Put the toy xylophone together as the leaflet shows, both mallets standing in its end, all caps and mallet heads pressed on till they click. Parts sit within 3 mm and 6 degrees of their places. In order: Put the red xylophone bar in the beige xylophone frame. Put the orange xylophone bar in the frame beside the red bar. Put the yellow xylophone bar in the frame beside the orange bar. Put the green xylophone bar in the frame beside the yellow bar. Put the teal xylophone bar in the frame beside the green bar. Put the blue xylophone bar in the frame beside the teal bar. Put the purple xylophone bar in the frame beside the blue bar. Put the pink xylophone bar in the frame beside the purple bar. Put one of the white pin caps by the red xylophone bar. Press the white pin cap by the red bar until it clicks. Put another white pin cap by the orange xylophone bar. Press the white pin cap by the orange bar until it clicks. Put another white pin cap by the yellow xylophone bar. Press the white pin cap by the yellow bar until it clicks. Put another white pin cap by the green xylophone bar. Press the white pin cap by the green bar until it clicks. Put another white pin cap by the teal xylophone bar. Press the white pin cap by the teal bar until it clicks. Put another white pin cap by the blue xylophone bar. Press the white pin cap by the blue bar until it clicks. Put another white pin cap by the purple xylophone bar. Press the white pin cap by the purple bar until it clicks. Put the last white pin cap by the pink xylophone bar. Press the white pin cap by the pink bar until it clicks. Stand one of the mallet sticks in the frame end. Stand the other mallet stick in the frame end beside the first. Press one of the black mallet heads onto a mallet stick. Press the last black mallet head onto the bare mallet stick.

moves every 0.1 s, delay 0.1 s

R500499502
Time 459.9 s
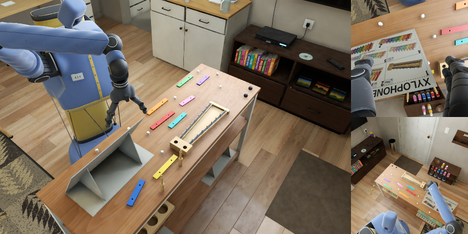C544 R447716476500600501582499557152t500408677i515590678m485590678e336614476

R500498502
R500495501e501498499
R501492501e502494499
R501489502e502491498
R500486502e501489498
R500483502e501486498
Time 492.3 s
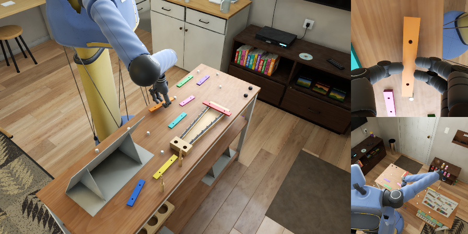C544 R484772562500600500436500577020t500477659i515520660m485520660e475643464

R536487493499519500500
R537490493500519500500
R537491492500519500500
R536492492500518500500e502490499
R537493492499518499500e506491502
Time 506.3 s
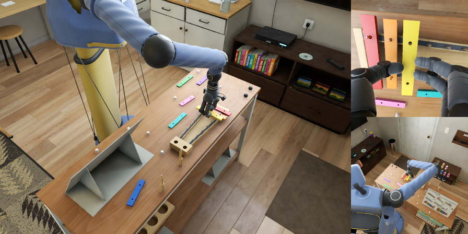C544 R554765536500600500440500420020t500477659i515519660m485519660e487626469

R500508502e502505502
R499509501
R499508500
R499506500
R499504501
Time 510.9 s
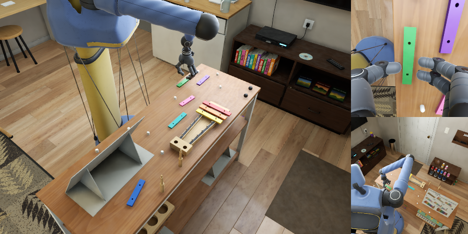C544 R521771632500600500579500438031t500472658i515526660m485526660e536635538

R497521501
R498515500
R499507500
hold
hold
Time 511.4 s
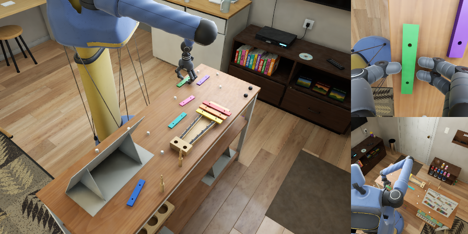C544 R521780632500600500579500438031t500472658i515526660m485526660e535642539

Rt500506500i500496500m500496500
Rt500507500i500495500m500495500
hold
Rt500503500i500495500m500495500
Rt500497500i500499500m500499500
Rt500499499
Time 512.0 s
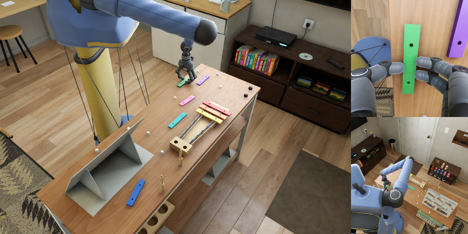C544 R521780632500600500579500438021t500478659i515521660m485521660e535642539

Rt500502498i500498498m500498498
Rt500506498i500495498m500495498
hold
hold
R499499501
R499496501
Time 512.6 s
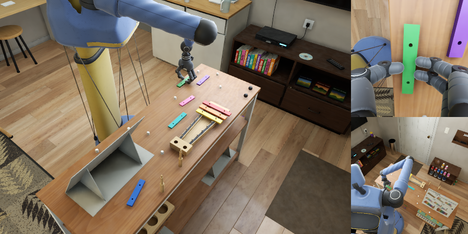C544 R521780632500600500579500438021t500477659i515520660m485520660e535642539

R500492500
R501482494500504500500
R503474485500508500500
R506475472500513500500
R508481463500517500500
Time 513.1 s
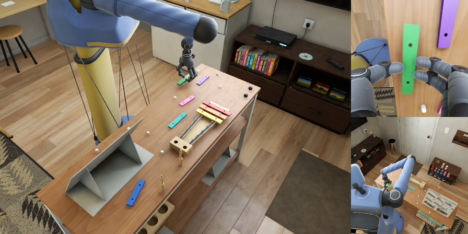C544 R522771627500600500573500432020t500477659i515520660m485520660e534637534

R510487458500518500500e481486457
R511490457499518500500
R510492457499519500500
R510493457500519500500
R510493456500518500500
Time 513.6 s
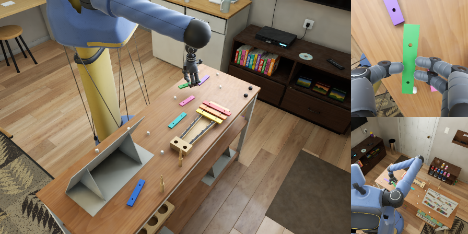C544 R528766603500600500545500411020t500477659i515520660m485520660e524630511

R510493456499518500500
R510494457499519500500e474491465
R510494457500519500500e472492467
R510493456500518500500e470492466
R510493456499518500500
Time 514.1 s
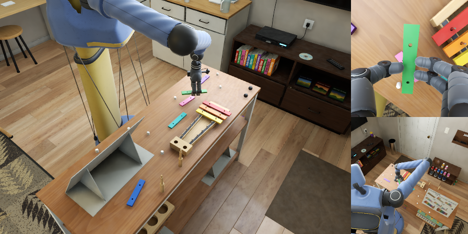C544 R534763579500600500511500401020t500477659i515520660m485520660e509625490

R509493457499518500500
R509493457499519500500
R510493456499519499500
R510493457500518499500
R510493457500518500500t500506496i500496499m500496499e473494479
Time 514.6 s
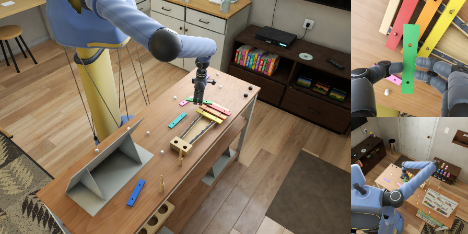C544 R540760554500600500475500403020t500477659i515520660m485520660e493622474

R510495457499518500500e476495482
R511499457499519500500e477500484
R509504460499518500500e480504487
R507509470499514499500e486505491
R503513483499508499500e493509496
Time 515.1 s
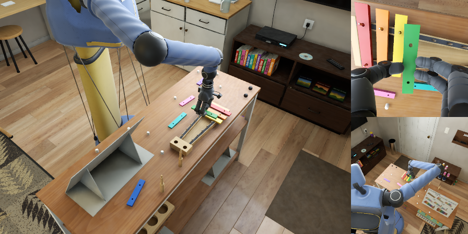C544 R546760530500600500444500417020t500478658i515521661m485521661e481621465

R501509493499504500500e497507498
Re500503500
hold
hold
R499500502
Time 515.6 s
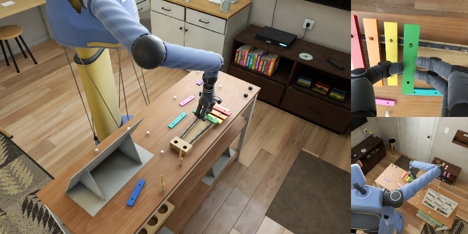C544 R547763527500600499439499420020t500478658i515521661m485521661e479623464

R500502503
R500504502
R500505502
R500507501
R499508501
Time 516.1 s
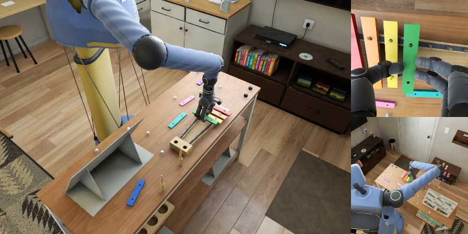C544 R547766528500600499440499420020t500478658i515521661m485521661e480624464

R498508501
R499508501
R499507501501500499500
R499504501
R499501501
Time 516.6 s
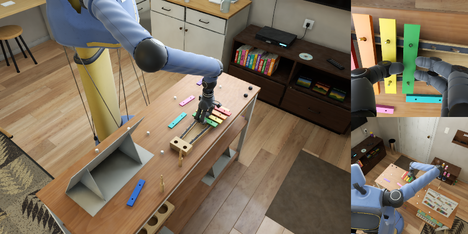C544 R547771528500600500439500420020t500478658i515521661m485521661e480627465

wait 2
R500498501t500502499i500497499m500497499
Rt500499500i500499500m500499500
R499497501t500498500i500502500m500502500
R499496501t500497500i500504500m500504500
R499493501t500495500i500506500m500506500
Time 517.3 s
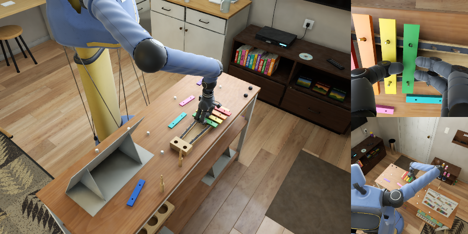C544 R547771528500600500440500420022t500477658i515521661m485521661e480628465

R499490501e502494501
R496486502500504500500t500498500
R492483503500508500500i500501499m500501499
R488487503500513500500
R485491504500517500500
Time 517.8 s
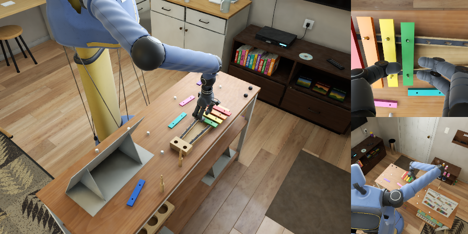C544 R545765528501600500433501426031t500472658i515526660m485526660e478624463

R483495504499518501500
R483497505500519501500
R484498505500519500500
R483499504500518500500
R482499504500518500500
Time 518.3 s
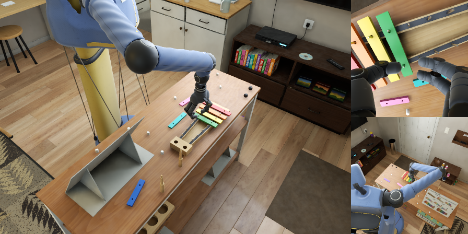C544 R536763530500600500411500454031t500472658i515526660m485526660e473626460

R482499505500518500500e490503495
R483499504500518500500e492500496
R483500505500518500500e491504496
R483501505500519500500e490507496
R483500504500519500500e490505496
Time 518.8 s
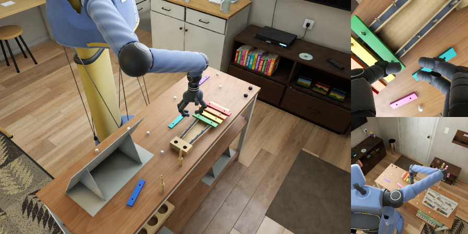C544 R527764532500600500401500487032t500472658i515526660m485526660e468627458

R483500504500518500500
R483501504500518500500
R483501505500518500500
R483501505500518500500
R483502505500518500500
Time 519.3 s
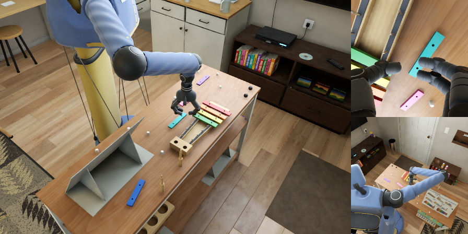C544 R518765533500600500403500523032t500472658i515526660m485526660e463630455

R483503504500519500500
R484504504500518500500e492503497
R484506504500517500500
R487507503500515500500
R489508503500511500500
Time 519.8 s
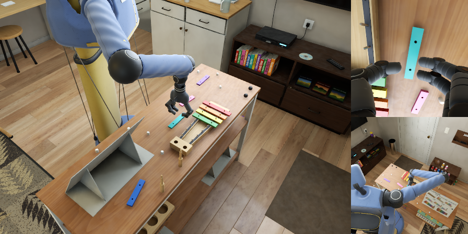C544 R510768535500600500416500554032t500472658i515526660m485526660e459632454

R494505502500505500500
hold
hold
hold
R499511502
R499522502499501500500
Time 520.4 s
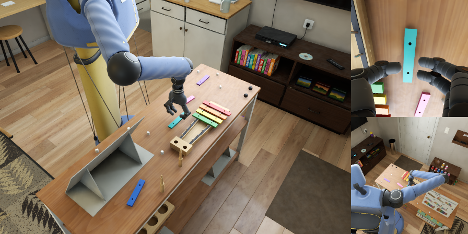C544 R508770535500600500420500560031t500472658i515526660m485526660e457634454

R500522501
R500514501500500500500
R499506501
hold
hold
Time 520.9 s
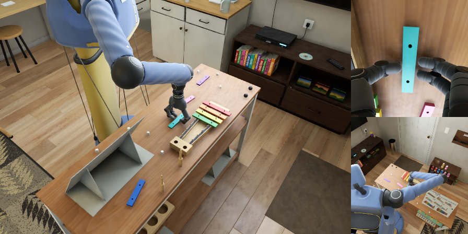C544 R508780535500600500420500561032t500472658i515526660m485526660e460639455

R499499501
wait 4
R499499501
hold
hold
hold
Rt500505500i500495500m500495500
hold
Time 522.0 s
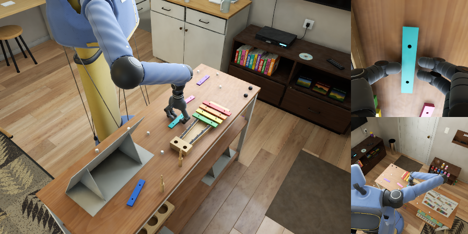C544 R508780535500600500420500561032t500472658i515526660m485526660e459640455

Ri500495500m500495500
Rt500503500i500495500m500495500
Rt500499500i500495500m500495500
Ri500499500m500499500
Rt500501499i500499499m500499499
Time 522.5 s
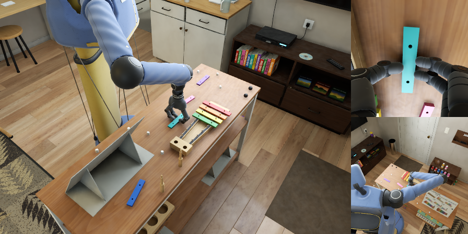C544 R507780535500600500420500561021t500476659i515520660m485520660e459639455

hold
R500497501t500504499i500498499m500498499
R500494501
R500488501500502500500e497492497
R500481501500505500500t500504498i500497499m500497499e496490497
R502478500500509500500i500496499m500496499e495489496
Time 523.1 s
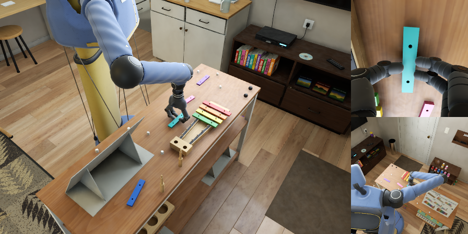C544 R508778535500600500421500562021t500477659i515520660m485520660e459638455

R503480499500514500500t500505498
R506482498500517500500
R509483497500519500500t500506497i500495498m500495498
R509485496499519500500
R511487495499519500500
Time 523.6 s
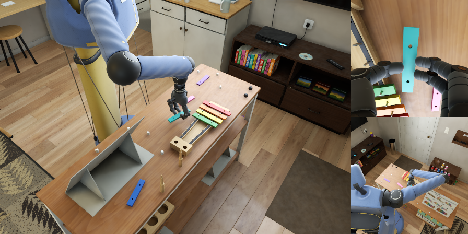C544 R511768534500600500440500580020t500477659i515520660m485520660e457633453

R513489495500518500500
R514491494500518500500e501495500
R514492494500519500500e502494500
R514493494499519500500
R514494494499518500500
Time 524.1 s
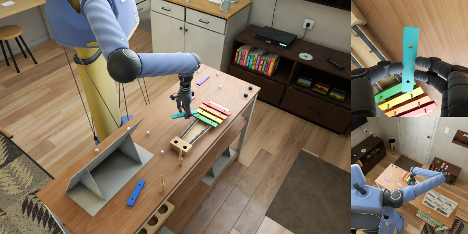C544 R518763530500600500473500596020t500477659i515520660m485520660e458631453

R515495493500518500500
R515496493500518499500
R515497494500519499500
R516497493499519500500
R515497493499518500500
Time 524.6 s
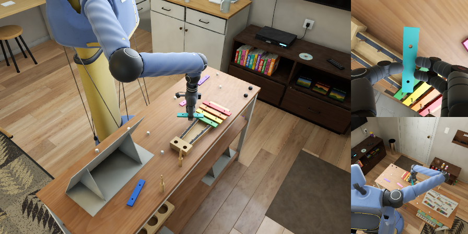C544 R527761526500600500508500600020t500477659i515520660m485520660e460631454

R515498494500518499500
R515499493500519499500e504500502
R515499493499519500500
R515500493500518500500
R513503494500516499500
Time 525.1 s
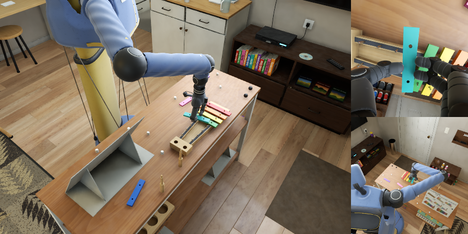C544 R536761522500600500543500590020t500477659i515520660m485520660e463631456

R511506495499513499500
R507506498499509500500
R503502500
hold
R499498501500500499500
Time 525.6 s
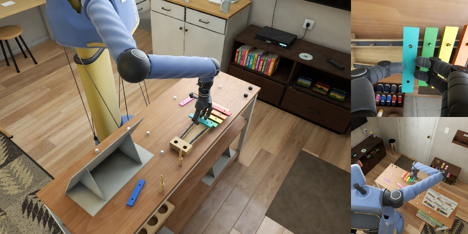C544 R541764519499600500560501580020t500477659i515520660m485520660e466633457

hold
hold
R499500501
R500502501
R500503502
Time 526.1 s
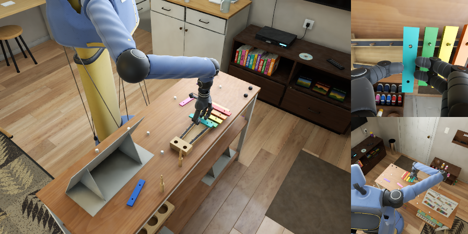C544 R541764519500600500561500580020t500477659i515520660m485520660e465634457

R499504502
R499506501
R499508501
R499509501
R499508500
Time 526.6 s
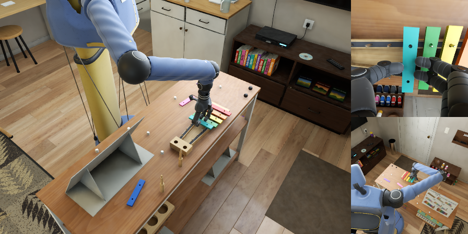C544 R541768519500600500560500580020t500477659i515520660m485520660e466636458

R499506501e501503501
R499504502e502500501
hold
R499499501
hold
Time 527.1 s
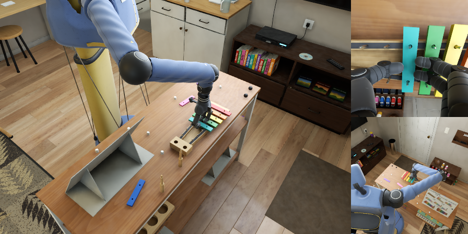C544 R541771519500600500561500580020t500477659i515520660m485520660e467636458

hold
Rt500503499i500497499m500497499
R499498501t500499500i500499500m500499500
R499497501t500498500i500502500m500502500
R500496501t500497500i500503500m500504500
R500493501t500495500i500507500m500507500
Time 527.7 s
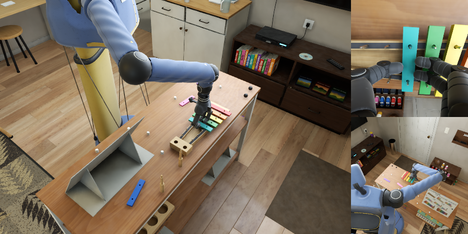C544 R541771519500600500561500580022t500476659i515520660m485520660e466636458

R498489501t500497500
R493481496500503500500
R486474489500506500500i500501500
R474477479500510500500
R465485471500513500500
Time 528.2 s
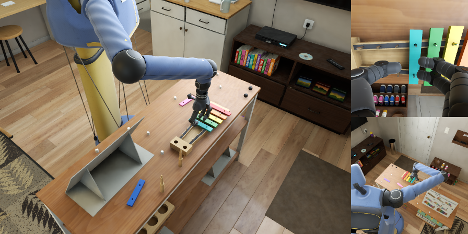C544 R537762515501600500565500576032t500472659i515526660m485526660e461633455

R460492467500514500500
R459497466500514501500e451492484
R460499467500514501500e453492487
R460499467500514500500e451492489
R460500466500514500500
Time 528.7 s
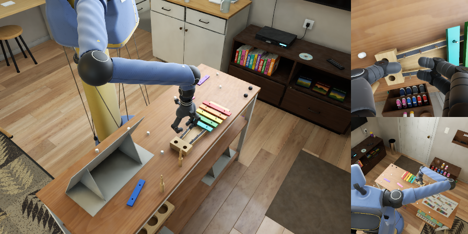C544 R516760496500600500583500556032t500472659i515526660m485526660e435628446

R461500464500514500500
R462500463500514500500
R464499462500514500500
R466499462500514500500
R467499460500514501500
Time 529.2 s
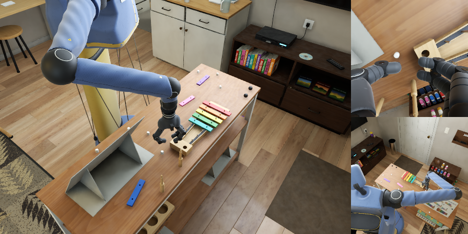C544 R496761475501600500595499532032t500472659i515526660m485526660e408625442

R468499459500514500500
R469499457499514500500
R470500457499514500500
R473500456500514500500
R474499456500513500500
